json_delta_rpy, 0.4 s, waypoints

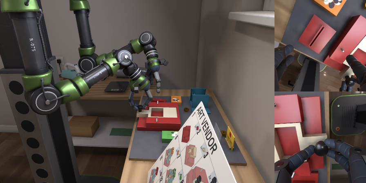R 375 6 80, -1 0 -100, -100 -3 1, 17, tips 0 -17 143, 12 16 146, -12 17 146. L 432 154 125, 0 0 -100, 41 -91 0, 105, tips 0 62 145, 12 -60 147, -12 -61 146. Base. Camera 479 -817 506, -13 91 -39, 99 12 -5

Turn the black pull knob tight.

{"right": {"position": {"x": 1.2, "y": 0.9, "z": 0.4}, "rotation": {"roll": 0.1, "pitch": -0.5, "yaw": -48.2}, "grip": 0.02, "thumb": {"thumb_x": 0.0, "thumb_y": 13.0, "thumb_z": -3.8}, "index": {"index_x": 0.0, "index_y": -12.0, "index_z": -4.0}, "middle": {"middle_x": 0.0, "middle_y": -13.0, "middle_z": -4.0}}, "left": {"position": {"x": -0.4, "y": 0.1, "z": 0.3}, "grip": 0.84, "thumb": {"thumb_x": 0.0, "thumb_y": 0.3, "thumb_z": -0.1}, "index": {"index_x": 0.0, "index_y": -0.3, "index_z": -0.2}, "middle": {"middle_x": 0.0, "middle_y": 0.1, "middle_z": 0.4}}, "base": {"forward": -0.1, "left": -0.7, "turn_left": 0.0}}
